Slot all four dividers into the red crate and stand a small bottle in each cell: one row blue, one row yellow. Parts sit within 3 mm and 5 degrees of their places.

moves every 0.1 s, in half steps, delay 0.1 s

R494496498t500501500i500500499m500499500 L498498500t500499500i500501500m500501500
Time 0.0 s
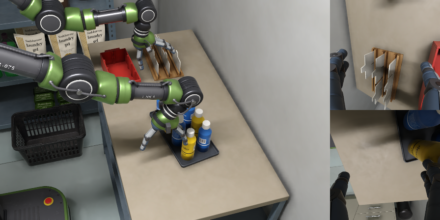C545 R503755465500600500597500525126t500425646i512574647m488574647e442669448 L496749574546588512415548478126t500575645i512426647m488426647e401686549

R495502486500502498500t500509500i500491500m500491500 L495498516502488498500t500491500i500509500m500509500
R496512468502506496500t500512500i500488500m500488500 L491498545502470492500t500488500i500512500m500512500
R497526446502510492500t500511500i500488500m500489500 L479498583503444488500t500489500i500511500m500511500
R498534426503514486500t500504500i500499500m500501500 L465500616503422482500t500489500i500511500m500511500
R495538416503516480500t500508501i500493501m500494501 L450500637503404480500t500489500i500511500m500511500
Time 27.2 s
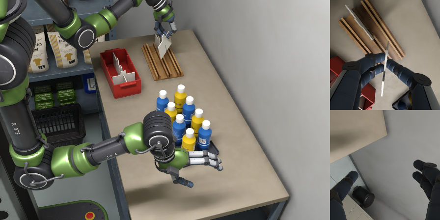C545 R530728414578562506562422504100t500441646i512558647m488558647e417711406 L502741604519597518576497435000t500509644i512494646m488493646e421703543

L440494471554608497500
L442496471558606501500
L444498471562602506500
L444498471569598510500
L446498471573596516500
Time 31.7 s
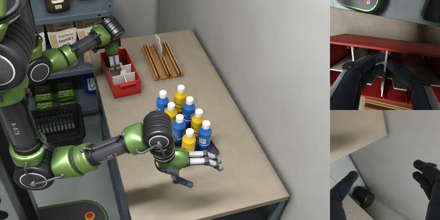C545 R530728413578562506562422504100t500441646i512558647m488558647e417711406 L450769580505599490465511593000t500509644i512494646m488494646e390711510

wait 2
L498500498t500497499i500503499m500503499
L498498498t500499500i500500501m500500501
L498496498t500501500i500498500m500498500
L498492498t500503500i500497500m500497500
L498470498t500504499i500496499m500496499
L500440500502496498500t500508500i500490500m500490500
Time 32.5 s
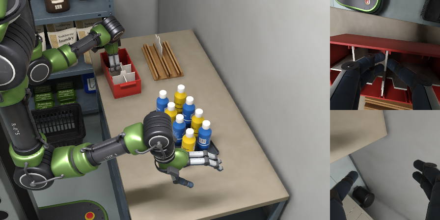C545 R530728414578562506562422504100t500441646i512558647m488558647e417711406 L449768580505599490465511593005t500513645i512491646m488491646e390711510

L504410506504478496500t500511500i500487500m500488500
L511398513508452494500t500508501
L522414529513424485500m500493500
L532442540519404475500
L537470548518394467500t500501500
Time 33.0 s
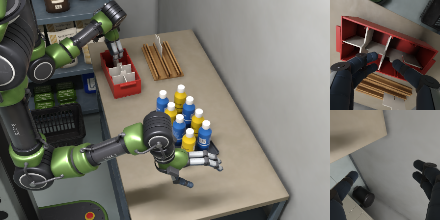C545 R530728413578562506562422504100t500441646i512558647m488558647e417711406 L453750584515599501434509574027t500522645i512479646m488479646e394711514

L537486548516390463500
L537494546511390457500
L535498544509392453500
L533502542505394448500
L532504540499396444500
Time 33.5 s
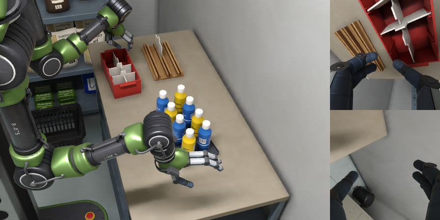C545 R530728414578562506562422504100t500441646i512558647m488558647e417711406 L462749595533589530406532508028t500523645i512478646m488478646e399711518

L530506540491398444500
L530506540481400447500
L530508540471402452500
L532506540463404454500
L530506540457404458500
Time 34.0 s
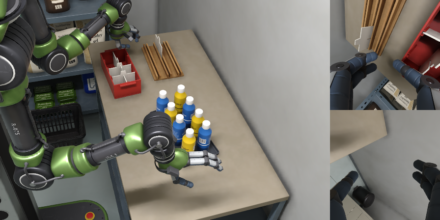C545 R530728414578562506562422504100t500441646i512558647m488558647e417711406 L469750604537581545443558442028t500523645i512478646m488478646e404710525

L530506540454404463500
L532504540448402471500
L533504542441402479500
L535504542439400488500
L535504542440398494500
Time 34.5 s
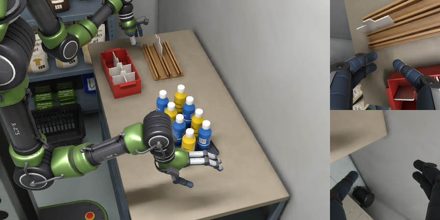C545 R530728414578562506562422504100t500441646i512558647m488558647e417711406 L476752613524591535512533406028t500523645i512478646m488478646e412706540

L535504542444394497500
L537504544450392501500
L537504546454390507500
L539506546458388508500
L541506548468388508500
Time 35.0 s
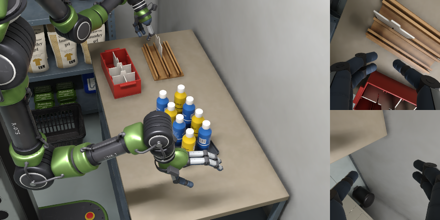C545 R530728414578562506562422504100t500441646i512558647m488558647e417711406 L484754623504600509579503438028t500523645i512478646m488478646e421697556

L541508550478388505500
L545508551490390501500
L545508553498396498500
L541506548502414498500
L534504540504436498500
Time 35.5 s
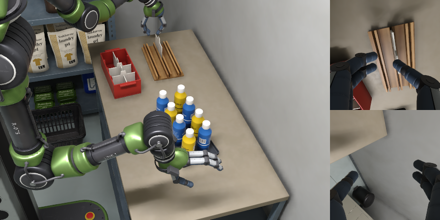C545 R530728414578562506562422504100t500441646i512558647m488558647e417711406 L494756635500600499599501516028t500523645i512478646m488478646e427692562

L522502525504462498500
hold
hold
hold
hold
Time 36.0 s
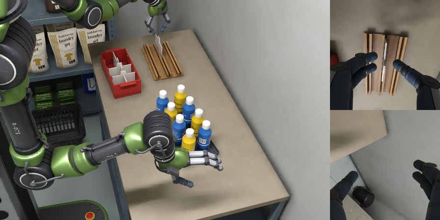C545 R530728414578562505562422504100t500441646i512558647m488558647e417711406 L496757637500600500596500527028t500523645i512478646m488478646e429690563

hold
hold
L498496496
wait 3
L498518496t500496500i500503500m500504500
L498536496t500495500i500504500
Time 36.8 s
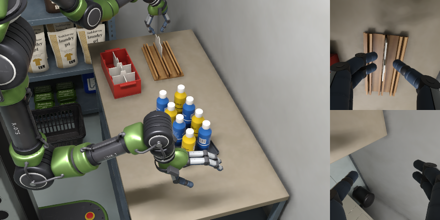C545 R530728414578562506562422504100t500441646i512558647m488558647e417711406 L496757637500600500596500527027t500522645i512479646m488478646e429690562

L498548498498500500500m500504500
L498546498t500495500i500504500m500505500
L498536498500500500500t500495500i500504500
L498528496t500495500i500504500m500504500
L498516496t500495500i500504500m500505500
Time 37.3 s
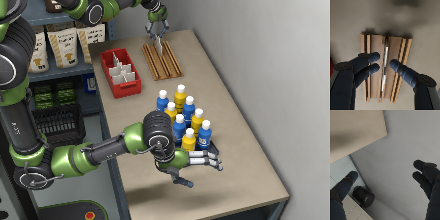C545 R530728414578562506562422504100t500441646i512558647m488558647e417711406 L496766637500600499596500527014t500515645i512484646m488484646e430688564

Lt500495500i500504500
Lt500495500i500504500m500505500
Lt500495500i500504500m500505500
Lt500495500i500504500m500505500
L498492498i500504500m500505500
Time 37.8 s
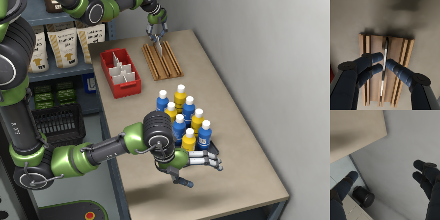C545 R530728414578562506562422504100t500441646i512558647m488558647e417711406 L496768637500600500596500527002t500509646i512489646m488490647e430688564

L498468498t500501500i500505500m500500499
L498438498500502500500t500497498i500501499m500503498
L496404496500516500500t500493496i500503498m500505497
L489386491502536500500t500489495i500504497m500507497
L477396481508566496500i500505498
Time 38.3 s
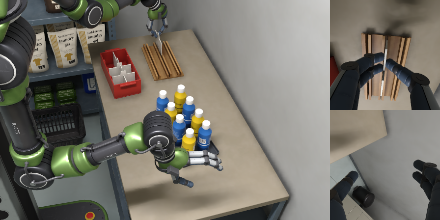C545 R530728414578562505562422504100t500441646i512558647m488558647e417711406 L496757637500600500597500522000t500508645i512491646m488491646e429690563

L462422468516590493500t500492497i500506498
L453452459525606490500
L451470455533612488500
L451482455540614492500
L451488457544612495500
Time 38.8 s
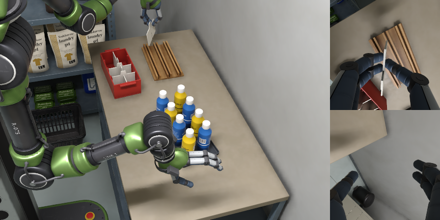C545 R530728414578562505562422504100t500441646i512558647m488558647e417711406 L488744631510599514590497456000t500507645i512491646m488491646e420697556

L453492459550610501500
L455496459554608505500
L457500458557606513500
L458500460561602516500
L458502462565598522500
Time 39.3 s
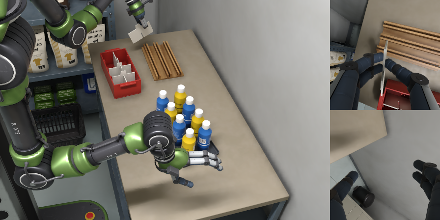C545 R530728414578562505562422504100t500441646i512558647m488558647e417711406 L479742623527589537531528409000t500507645i512491646m488491646e413704545

L458502462568596528500
L460502462564594536500
L462500462559590545500
L462500466549588553500
L462500466542588562500
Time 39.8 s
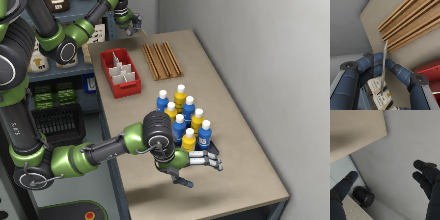C545 R530728414578562506562422504100t500441646i512558647m488558647e417711406 L470743615539576552454565439000t500507645i512491646m488491646e406709530

L462500468532590568500
L462498468524590571500
L460498468516592571500
L458498466510596572500
L458500466504600568500
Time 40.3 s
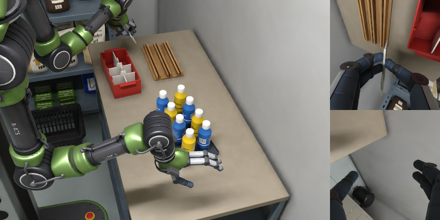C545 R530728414578562506562422504100t500441646i512558647m488558647e417711406 L463743609532584543408539493000t500507645i512491646m488491646e404710524

L456500465498602566500
L454500463494604560500
L452500461491606555500
L447500459487606549500
L445500457483604543500
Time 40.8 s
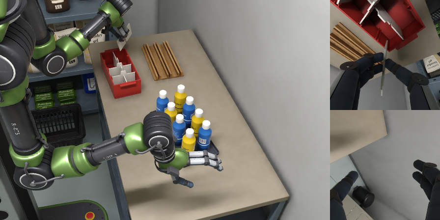C545 R530728414578562506562422504100t500441646i512558647m488558647e417711406 L454744601516596521422499562000t500507645i512491646m488491646e399711518

L450500461476586535500
L458500468474566528500
L473500482481538517500
hold
L494500496496506502500
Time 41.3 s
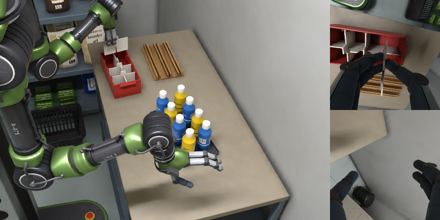C545 R530728413578562506562422504100t500441646i512558647m488558647e417711406 L445744594501600501464499593000t500507645i512491646m488491646e395711515

Li500507497
L498498498
hold
L498508502496502498500
L498524504488504493500
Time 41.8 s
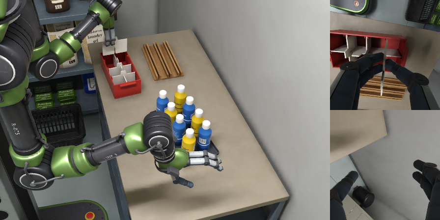C545 R530728414578562506562422504100t500441646i512558647m488558647e417711406 L445744594500600500465500594000t500507645i512491646m488491646e396711515

L498538506485504491500
L498544504
L498552502
L498562500
L498574498
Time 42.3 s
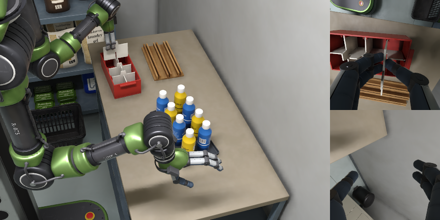C545 R530728414578562506562422504100t500441646i512558647m488558647e417711406 L445753595504600493467508594000t500507645i512491646m488491646e395711515

L498578498
L498572498
L498556498
L498536498
hold
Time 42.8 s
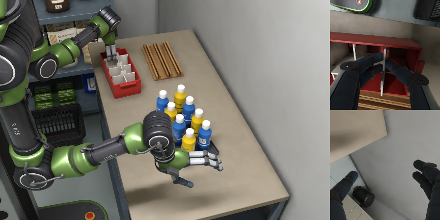C545 R530728414578562506562422504100t500441646i512558647m488558647e417711406 L445768595504600493467508594000t500507645i512491646m488491646e395711514

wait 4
L498500500
hold
hold
Lt500496498i500504498m500503499
L498498500t500501500i500501500m500501500
Lt500502500i500498500m500498500
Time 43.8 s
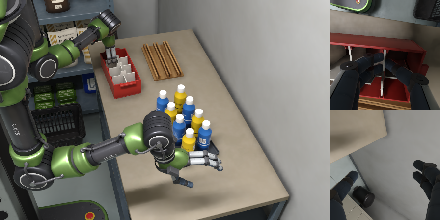C545 R530728413578562506562422504100t500441646i512558647m488558647e417711406 L445769595504600493467508594000t500507645i512491646m488491646e395711514

L498492500t500503500i500497500m500497500
L498468500t500503500i500496500m500496500
L502436498500502500500t500509500i500492500m500492500
L517402485500506500500t500517500i500484500m500484500
L538386466500514500500t500518500i500484500m500484500
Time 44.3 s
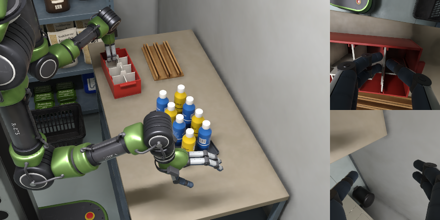C545 R530728414578562506562422504100t500441646i512558647m488558647e417711406 L445763595504600493468508594012t500514645i512485646m488485646e395711514

L570406438502520502500
L599440414502526502500
L618470397502532502500
L626484390502536500500
L628490390502538500500
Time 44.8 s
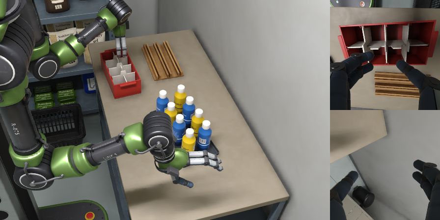C545 R530728414578562505562422504100t500441646i512558647m488558647e417711406 L463747580501600495484505599042t500530645i512471646m488471646e398711516

L630492388502540500500
L630492388504540500500
L630492388504540500500
L630492388502538498500
L630492390502536498500
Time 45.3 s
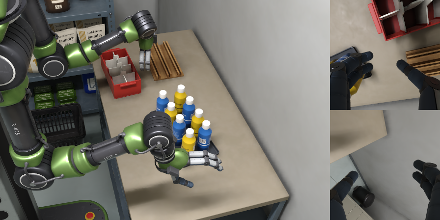C545 R530728414578562505562422504100t500441646i512558647m488558647e417711406 L491746557499600498513502599042t500530645i512471646m488471646e410710518

L628492390502532498500
L620492397502528498500
L599494414502522498500
L572494436500514498500
L542496461
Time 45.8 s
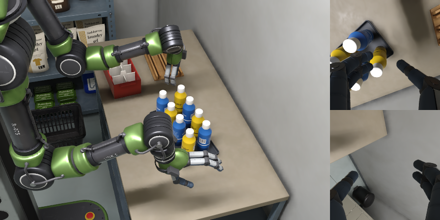C545 R530728413578562506562422504100t500441646i512558647m488558647e417711406 L516744536499600500534500594042t500530645i512471646m488471646e427705515

hold
hold
hold
hold
hold
